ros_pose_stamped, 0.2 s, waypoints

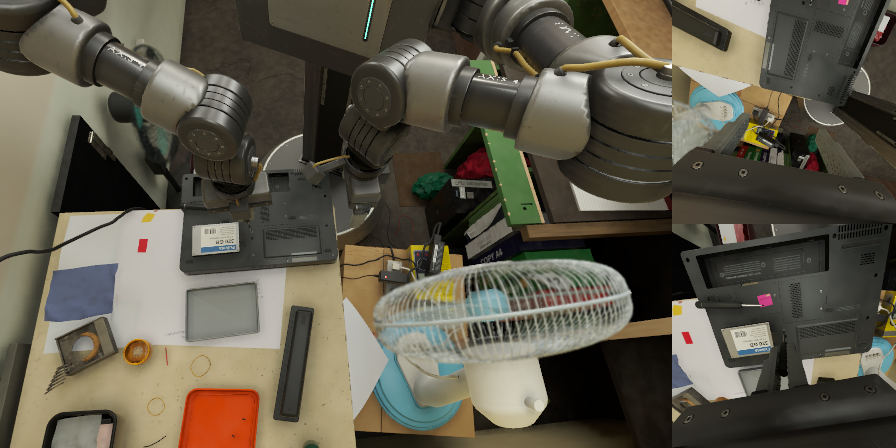R 448 -41 859, 0 0 -100, -51 86 0, 10. L 370 148 927, 0 -1 -100, -91 -42 0, 92. Base. Camera 681 157 1529, -38 -3 -92, -32 94 10
right_pose: {position: {x: 0.4484, y: -0.0409, z: 0.8593}, orientation: {x: -0.264, y: 0.965, z: 0.001, w: 0.001}}
right_gripper: {position: 0.0100}
left_pose: {position: {x: 0.3705, y: 0.1478, z: 0.9273}, orientation: {x: 0.843, y: -0.538, z: 0.002, w: 0.003}}
left_gripper: {position: 0.0923}
base: {forward: 0.0000, left: 0.0000, turn_left: 0.000}

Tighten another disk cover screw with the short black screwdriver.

right_pose: {position: {x: 0.4484, y: -0.0409, z: 0.8601}, orientation: {x: -0.412, y: 0.911, z: -0.001, w: 0.005}}
right_gripper: {position: 0.0000}
left_pose: {position: {x: 0.3707, y: 0.1477, z: 0.9270}, orientation: {x: 0.843, y: -0.538, z: 0.002, w: 0.003}}
base: {forward: 0.0001, left: 0.0000, turn_left: 0.000}
